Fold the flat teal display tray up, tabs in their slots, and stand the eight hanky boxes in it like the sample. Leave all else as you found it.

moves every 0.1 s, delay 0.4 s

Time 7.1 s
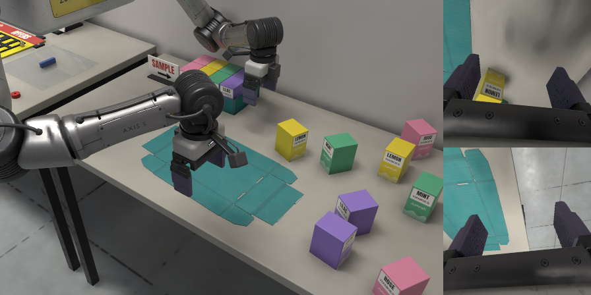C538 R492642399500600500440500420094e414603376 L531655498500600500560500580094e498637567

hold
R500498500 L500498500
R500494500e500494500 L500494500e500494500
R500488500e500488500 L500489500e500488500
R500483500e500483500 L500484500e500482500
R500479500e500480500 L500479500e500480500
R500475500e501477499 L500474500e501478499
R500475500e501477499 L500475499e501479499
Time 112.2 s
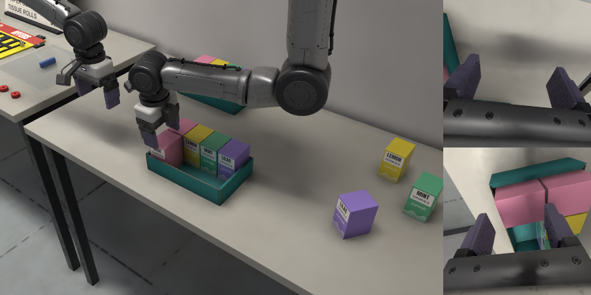C538 R467655453506599509557489581070e542603425 L425645477500600500419500559094e362560512

R563501499499501501500e556476486
R563502499499502500500e553472485
R563502499499502500500e550468485
R563502499499501501500
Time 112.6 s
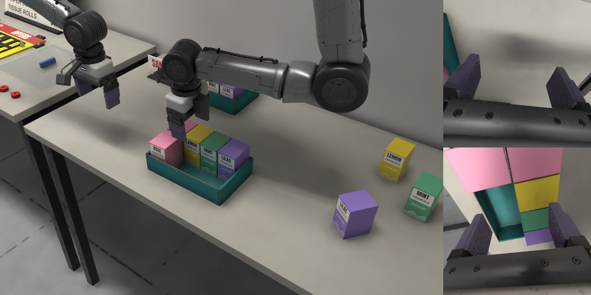C538 R488650452505600508558491581080e563599421 L425645477500600500419500559094e362560512

R563501499499501501500
R563502498
R562502499499501501500
R563501499498501501500
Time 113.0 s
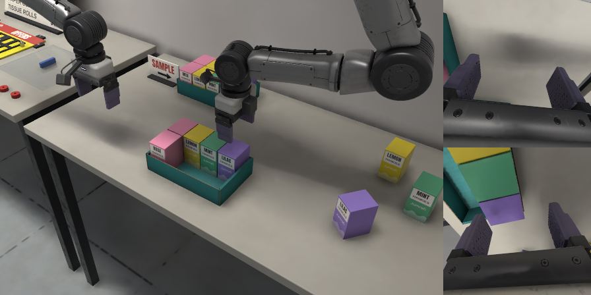C538 R516651451505600506560492580080e586587415 L425645477500600500419500559094e362560512

R563501499
R563502498499501500500e522464488
R562502498499501501500
R563501499499501501500
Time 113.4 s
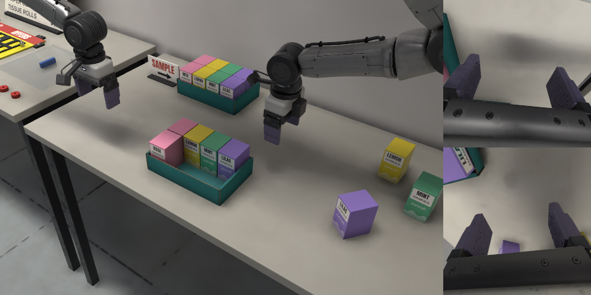C538 R543651450503600505561494579080e603571406 L425645477500600500419500559094e362560512

R563501499499501501500
R562501499499501500500
R562501499499501500500
R563501499499501501500
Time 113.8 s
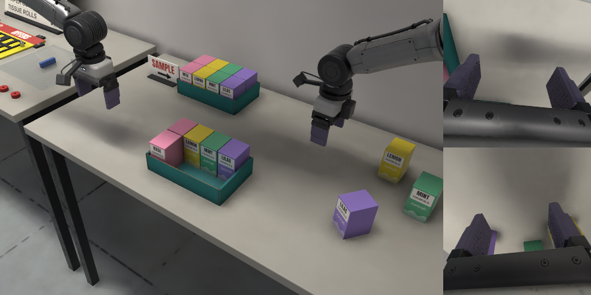C538 R570652449502600503562497578080e612555400 L425645477500600500419500559094e362560512

R559501499499501501500
R536500499499501500500
R511500499
R499501500
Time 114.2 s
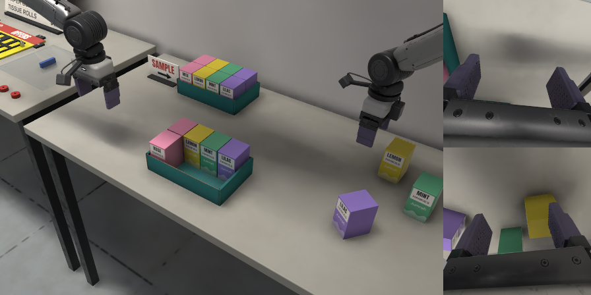C538 R597652448501600501564499577080e617545397 L425645477500600500419500559094e362560512

hold
hold
hold
hold
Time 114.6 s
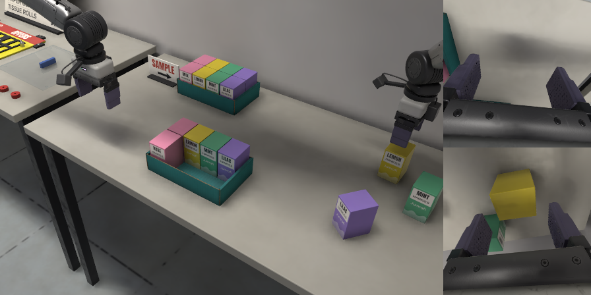C538 R614652448500600500565500576080e618541398 L425645477500600500419500559094e362560512

R499500499
hold
hold
hold
R500511500500501500497
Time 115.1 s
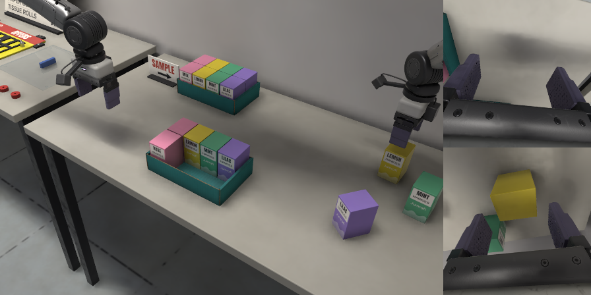C538 R614653448500600500565500576080e618542398 L425645477500600500419500559094e362560512

R500521499500502500500
R499522499
R500517499500501500497e499509510
R501511500
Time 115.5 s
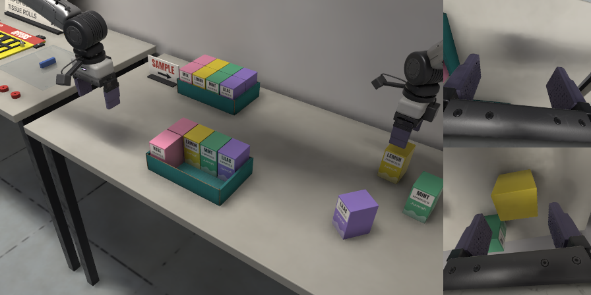C538 R613653448500600500565500576080e618542398 L425645477500600500419500559094e362560512

R501506501500500500497
hold
R500501499500500500497
hold
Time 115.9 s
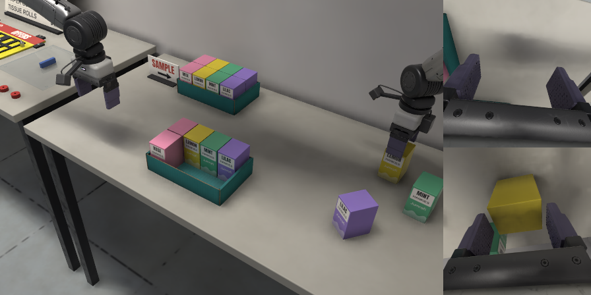C538 R613660447500600500566500575075e617547402 L425645477500600500419500559094e362560512

R500500500500500500497
hold
R500500500500500500497
hold
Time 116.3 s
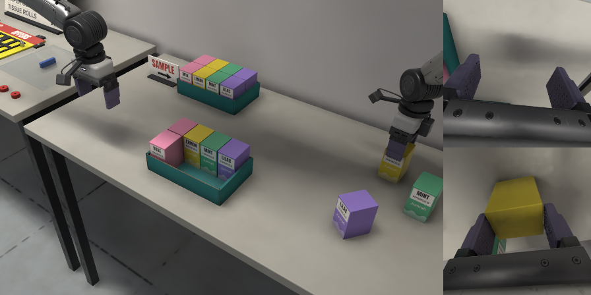C538 R613663447500600500566500575069e617548403 L425645477500600500419500559094e362560512

R500498500
R500491500
R500481500
R501464500
R500451500
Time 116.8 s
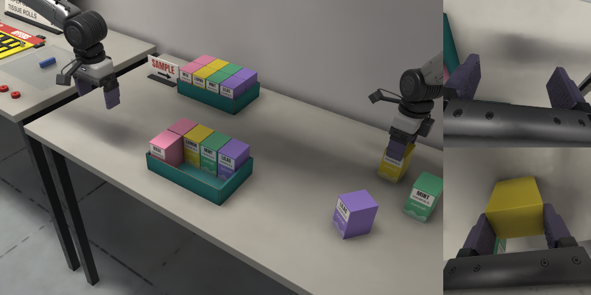C538 R613663447500600500566500575065e617548403 L425645477500600500419500559094e362560512

R497445500
R490448500
R469463499500499500500
R449480499500498500500
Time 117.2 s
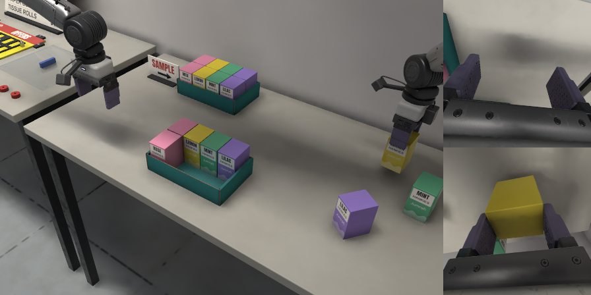C538 R613651447500600500566500575065e618542399 L425645477500600500419500559094e362560512

R437493499
R435498499500499500500
R435500498500498500500e499522516
R435501498500498501500
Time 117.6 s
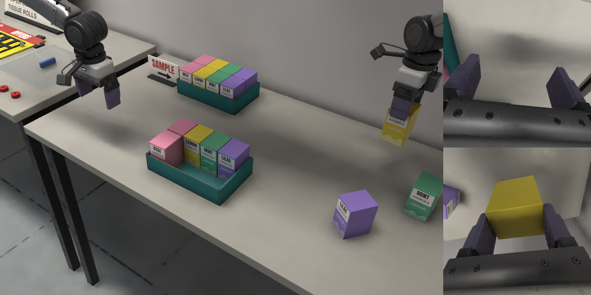C538 R605632447500600500565500576065e618531389 L426645477500600500419500559094e362560512

R435501498
R435500498499499501500
R435500498500498500500
R436500498500498500500
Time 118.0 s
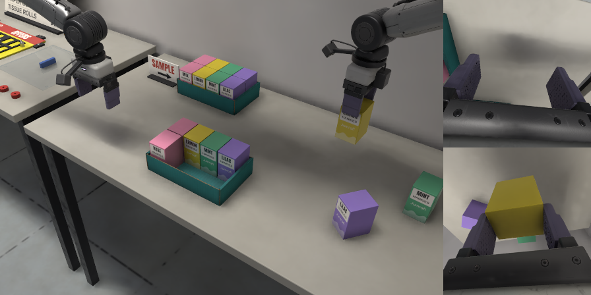C538 R577631447501600500563499577065e617538392 L425645477500600500419500559094e362560512

R436500498e474550529
R436500498500498501500e467550531
R435500499
R435500498500498500500
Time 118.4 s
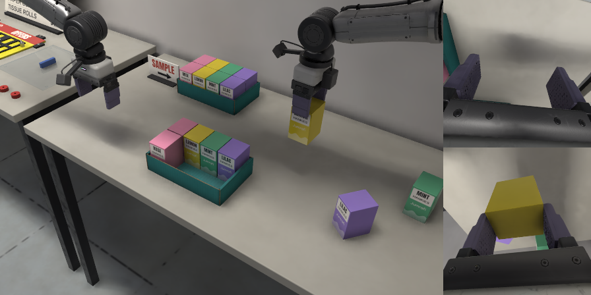C538 R549631446501600500562499579065e613554401 L425645477500600500419500559094e362560511

R435501498
R437501498500499500500
R441504498500499501500e445532518
R446507498e449525515
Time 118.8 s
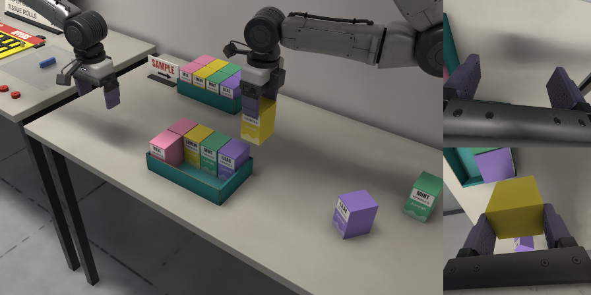C538 R521632446500600500560500580065e599576414 L425645477500600500419500559094e362560512

R451510499500499500500e453519511
R457511498
R475507499
hold
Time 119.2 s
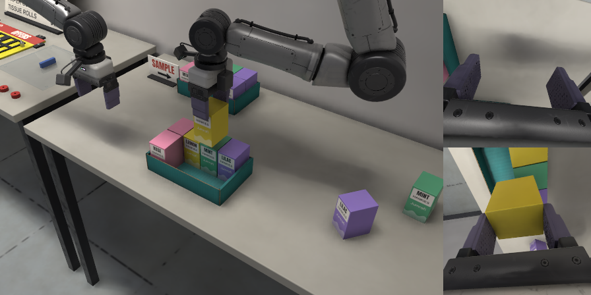C538 R494633446500600500559500581065e575594423 L425645477500600500419500559094e362560512

R501500500
hold
R500502500
R501513500
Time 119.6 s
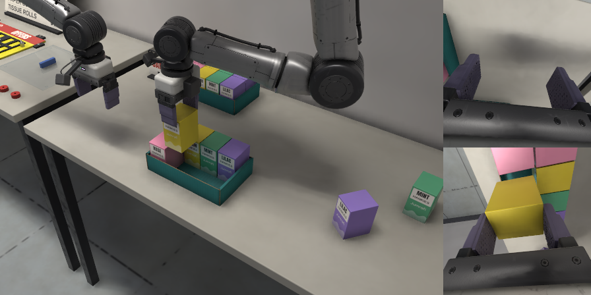C538 R479636446500600500558500581065e558600426 L425645477500600500419500559094e362560512

R501525500
R500531501
R500531502501500499500
R499529502503500498500
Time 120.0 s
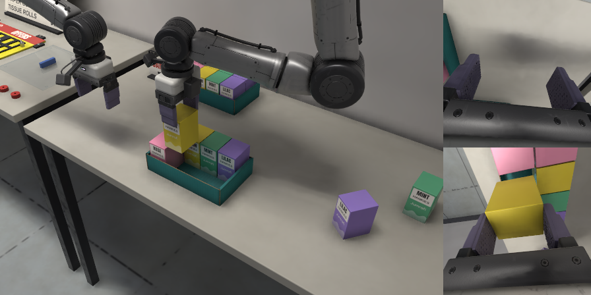C538 R480637446500600500558500581065e558600426 L425645477500600500419500559094e362560512

R496526500505500497500e491503501
R495522499505500497500e490503502
R496518499505500497500
R498513499503500498500
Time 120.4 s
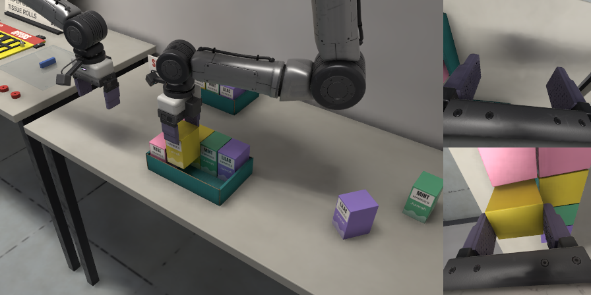C538 R480651446501600501558498581065e559600425 L425645477500600500419500559094e362560512

R499508499501500499505
R500504501
hold
hold
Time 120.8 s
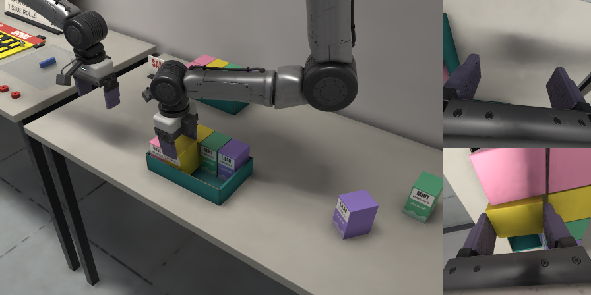C538 R478660446506599509558490581065e555601425 L425645477500600500419500559094e362560512

R500501500
hold
hold
hold
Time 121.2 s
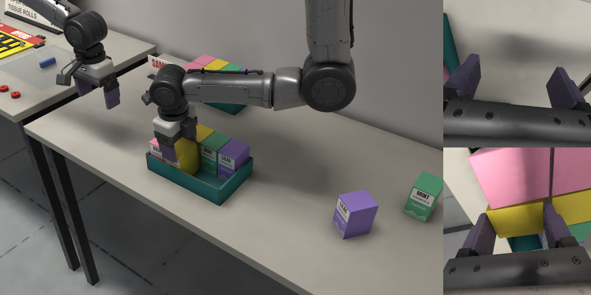C538 R478661446506599509558489581070e554602425 L425645477500600500419500559094e362560512

hold
hold
R501500500
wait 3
R500496500
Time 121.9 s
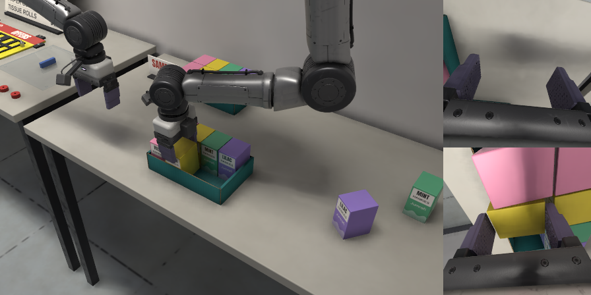C538 R478661446506599509558489581070e554602425 L425645477500600500419500559094e362560512

R500492500
R500485500
R503480499500500500510
R518478496
R537480492500501500500e537489493
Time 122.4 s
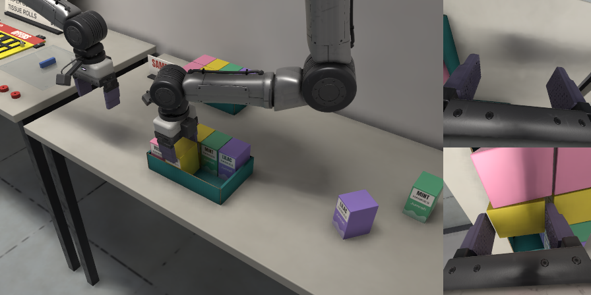C538 R478661446506599509558489581070e554601425 L425645477500600500419500559094e362560512

R553489489499501500500
R559497488499501501500
R561501487499501501500
R561502487499501500500e553466481
